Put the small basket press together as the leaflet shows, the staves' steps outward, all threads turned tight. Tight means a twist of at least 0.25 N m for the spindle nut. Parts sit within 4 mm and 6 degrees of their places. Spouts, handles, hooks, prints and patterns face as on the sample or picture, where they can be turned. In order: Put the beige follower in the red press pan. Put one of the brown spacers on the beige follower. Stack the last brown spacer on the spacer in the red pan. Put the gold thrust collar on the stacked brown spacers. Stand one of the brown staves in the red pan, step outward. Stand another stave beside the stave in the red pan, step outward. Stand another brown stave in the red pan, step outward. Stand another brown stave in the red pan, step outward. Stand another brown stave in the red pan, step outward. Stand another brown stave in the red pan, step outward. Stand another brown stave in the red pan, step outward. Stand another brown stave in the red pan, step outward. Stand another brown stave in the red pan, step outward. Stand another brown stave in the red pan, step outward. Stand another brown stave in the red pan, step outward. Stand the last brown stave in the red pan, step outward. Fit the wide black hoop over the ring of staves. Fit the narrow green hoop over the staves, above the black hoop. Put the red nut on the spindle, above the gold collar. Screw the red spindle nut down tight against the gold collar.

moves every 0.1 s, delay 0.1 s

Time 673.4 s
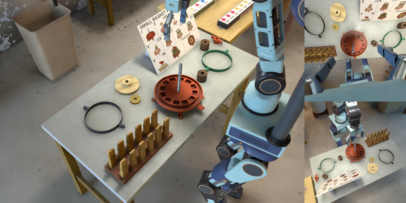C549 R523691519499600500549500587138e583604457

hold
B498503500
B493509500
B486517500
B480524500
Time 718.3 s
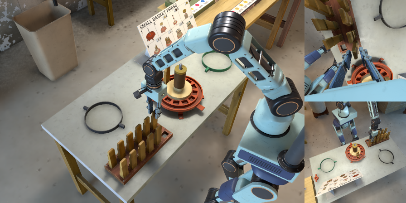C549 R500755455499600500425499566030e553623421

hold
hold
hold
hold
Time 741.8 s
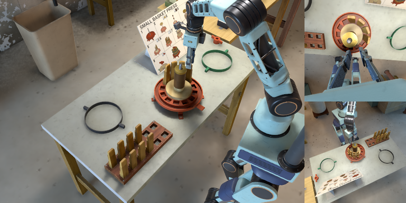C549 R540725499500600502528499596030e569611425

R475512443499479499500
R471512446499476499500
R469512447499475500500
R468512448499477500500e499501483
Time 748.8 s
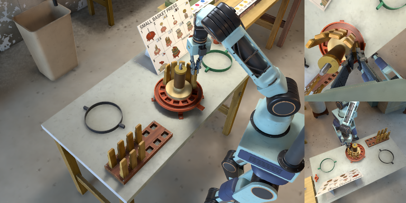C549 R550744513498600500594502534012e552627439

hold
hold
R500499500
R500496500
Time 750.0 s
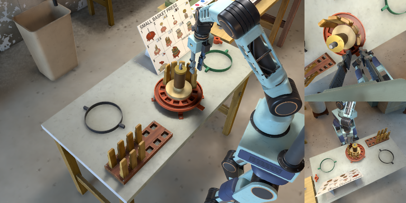C549 R549732499498600500579501561030e565614426

R483505444500471499500e523485472
R474507449499472500500e517491478
R467507455499471500500e508497484
R461507459499468499500e500501487
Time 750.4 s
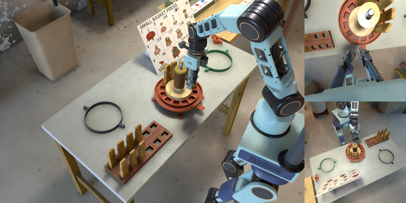C549 R539734476498600500545501589030e572610416

R457506461500466499500e494503489
R453506463500467500500e489506489
R451507464499468501500e485510490
R449508465499469501500
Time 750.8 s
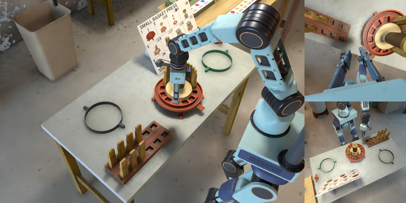C549 R519737459500600500497500600030e568613410

R449507466500469501500
R451507467500467501500
R453508468499466501500
R457510472499468500500e479517496
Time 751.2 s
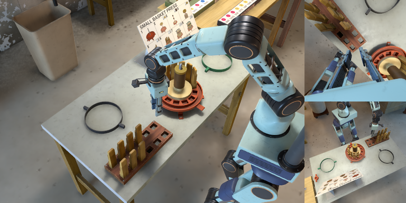C549 R498740444500600500450500586030e559619407

R461511475500472501500e479518495
R469514479500480501500e482516496
R477516485500488501500e484515498
R487520493499495501500e488513500
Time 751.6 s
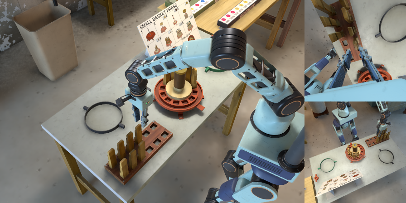C549 R484746434500600500425500566030e550627405

R496521498
R500518501500500501500
R500512501
R501506500
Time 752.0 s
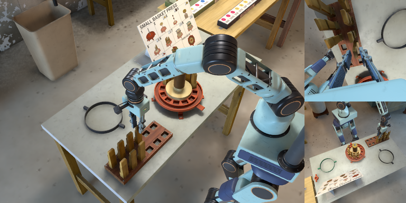C549 R483754434499600500424499565030e547631405

hold
hold
R500500500500500500470
hold
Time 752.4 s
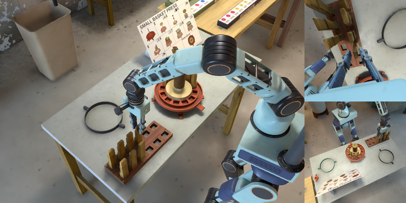C549 R483754434499600500424499565028e547631405

hold
hold
hold
hold
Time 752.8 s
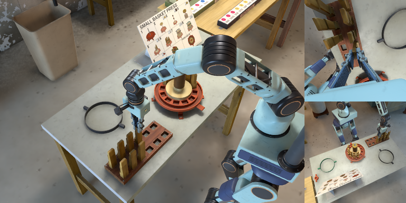C549 R483755434499600500424499565011e547631405

R500499501
R500494501
R500488500
R500481499
R501477501500501500500
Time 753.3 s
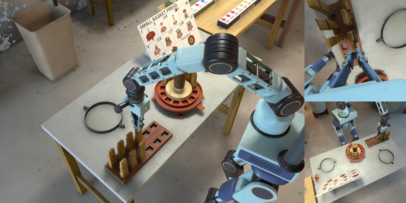C549 R483750434499600500424499565011e549628405

R508475509500507500500
R516478516500514500500
R523482522500523499500e513487501
R525487525500529499500e511490499
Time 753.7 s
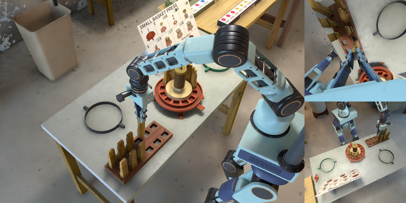C549 R489740440499600500439499579011e555622406

R525490526500534500500e510492500
R527492527500536500500e509493500
R530492529500537499500
R532492531500537499500
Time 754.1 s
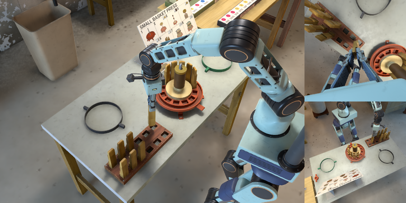C549 R501736452499600500488500599011e560619407

R535492534500537499500
R537492536500537499500
R537492537500537500500e504497505
R538492537500537500500
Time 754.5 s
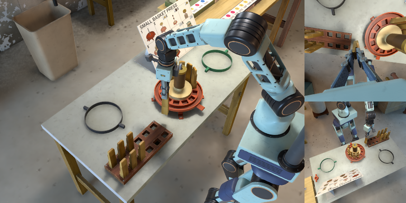C549 R516733468499600499543501590011e563616410

R538493536501537499500
R537493536501537499500
R534494534500537499500
R531495531500537499500e489507508
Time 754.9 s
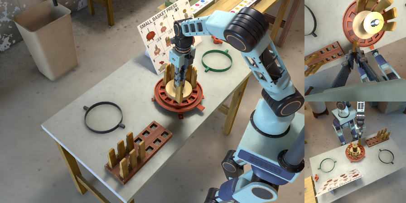C549 R532730484499600500585501553011e563616415

R529496529500538499500e486509507
R527497526501537500500e487509508
R527499526501532500500
R526502525500526500500
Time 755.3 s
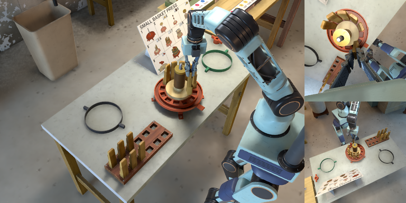C549 R544729496499600500600501502011e557619419

R520505521500519499500
R513507514501512499500
R506505506501506499500
R502502501
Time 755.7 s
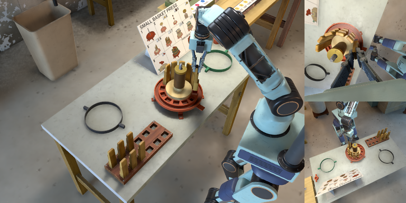C549 R550731503500600500598500481011e554622424

hold
hold
R499505500
R500510500500499501500
R500514500
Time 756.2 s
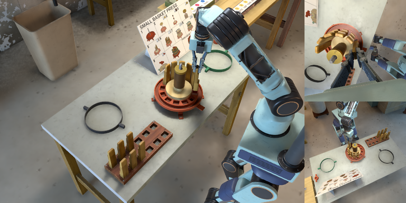C549 R550733503499600500598501482011e554623425

R500514501500500501500
R499514500e493507505
R500514501
R500514500
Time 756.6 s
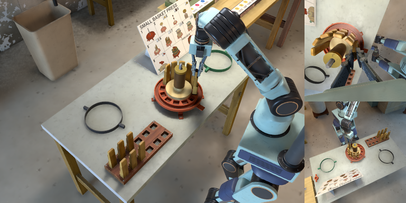C549 R550739503498600500598502482011e551625427

R500514500
R500509500
hold
hold
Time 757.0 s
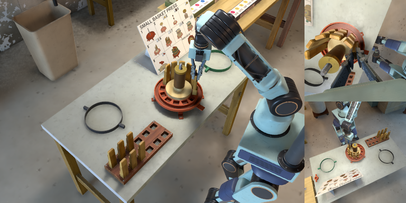C549 R550743503498600500598502482011e550626429

R500493500
R500486500
R500483500
R500485500
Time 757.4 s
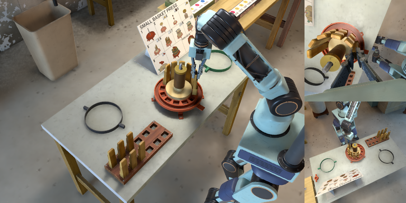C549 R550740503498600500598502482011e552624427

R500491500
R500497500
hold
hold
hold
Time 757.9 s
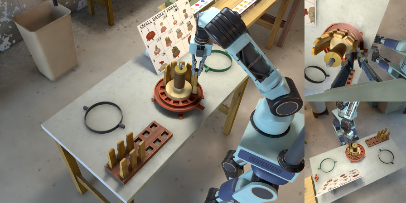C549 R550736503498600500598502482011e553623427

R500501500500500501500
R500504501
R500508501
R500511500
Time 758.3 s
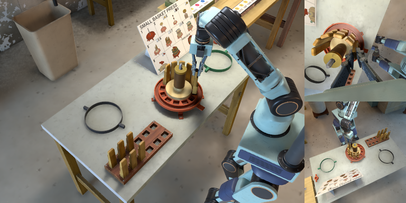C549 R550738504497600500598503482011e552624428

R500514499e492508503
R500514499e492509503
R500509500e496505503
R500503500e500501502
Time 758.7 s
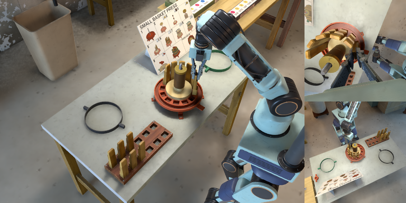C549 R550743503498600500598502482011e550627429

hold
hold
R500501500500500500519
hold
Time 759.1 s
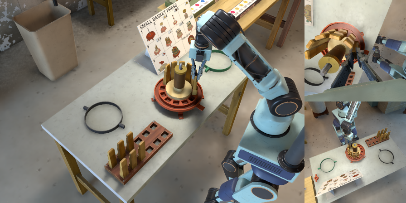C549 R550744503497600500598503482012e550626429

hold
hold
hold
hold
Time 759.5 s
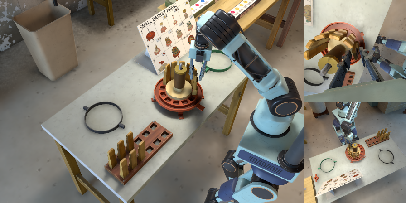C549 R550744503497600500598503482030e550626429

R499497500
R500493500
R500488500
R500482500
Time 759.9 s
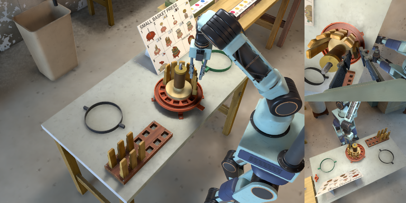C549 R550741503497600500598503482030e551625428

R498480495500496500500
R494481486500490500500
R489486476500483500500
R486492469500475500500
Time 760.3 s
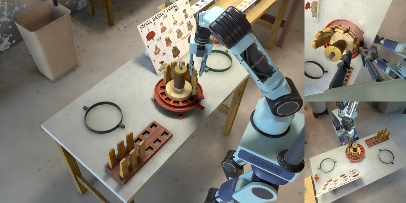C549 R548733497497600500600503496030e557619422

R483497465500468500500e518487479
R481501460500465499500
R478503455500464499500
R476504451500464500500
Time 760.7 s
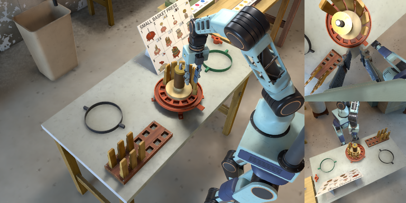C549 R540733480498600500589502545030e566613412

R475505450499464500500
R472506450499464500500e512495485
R469507451500464500500e507499485
R467506452500464500500e503501487
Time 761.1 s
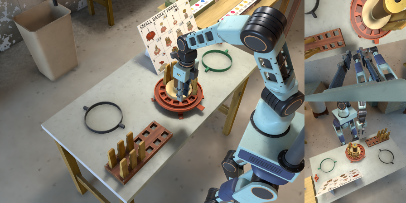C549 R528735458499600499553501585030e573611405

R466505454500464500500e499503489
R464506455500465500500e494505489
R462506456500465501500e490508490
R460506458499464501500e487510491
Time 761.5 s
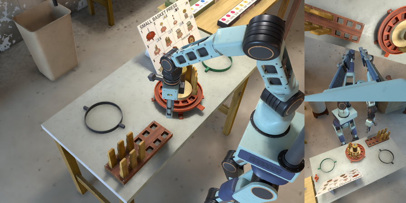C549 R513738438500600500501500600030e570613399

R461506461499464501500
R463507465500464501500
R466507469500465501500
R470508472499466501500
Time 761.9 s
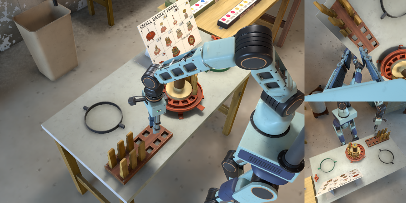C549 R497741421499600500449499586030e564619397

R474511476499472501500e484513496
R478515480500481501500
R485519485500489501500
R494521494
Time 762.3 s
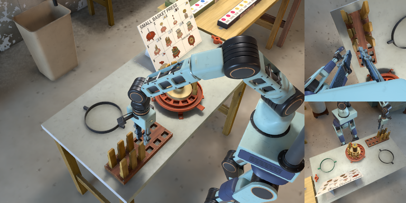C549 R488747412499600500425499566030e557625394

R499519500499499501500
R500515501
R500510500500500500500
hold
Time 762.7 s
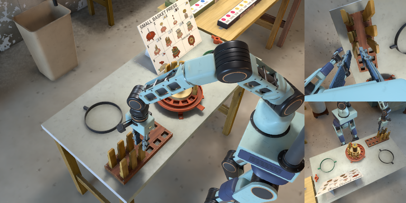C549 R487754412499600499424500565030e553628394

hold
hold
hold
R500500501500500500470
hold
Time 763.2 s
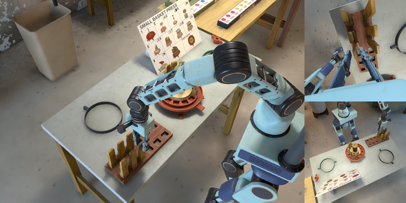C549 R487754412499600499424499565030e553628394

hold
hold
hold
hold
